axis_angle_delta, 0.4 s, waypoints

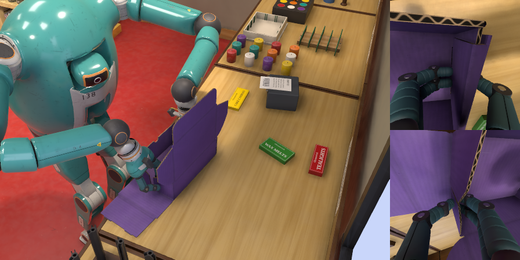R 500 -132 40, 30 25 -92, -9 97 24, 0, tips 0 -8 145, 12 6 147, -12 7 146. L 472 97 11, 8 14 -99, 0 99 14, 7, tips 0 13 128, 12 -11 129, -12 -11 129. Base. Camera 1012 -659 933, -43 59 -68, 82 58 -1

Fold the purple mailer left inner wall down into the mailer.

right position: 0.1 0.0 -0.2; rotation: -0.06 0.98 -0.17 0.3; thumb: 0.0 0.7 -0.3; index: 0.0 -1.0 -0.5; middle: 0.0 -1.0 -0.4
left position: 0.0 0.1 0.0; rotation: -0.99 0.05 -0.09 6.7; gripper: 2.7; thumb: 0.0 1.3 0.1; index: 0.0 -1.5 0.1; middle: 0.0 -1.5 0.1
base: 0.0 0.0 0.0
